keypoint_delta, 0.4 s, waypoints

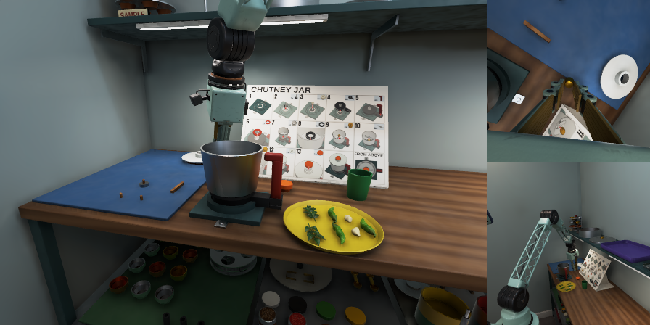R -74 232 684, -13 97 22, -21 -25 95, 24. Camera 266, 0 30 95, 100 -1 0

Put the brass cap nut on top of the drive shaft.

R498401427530497527507501499
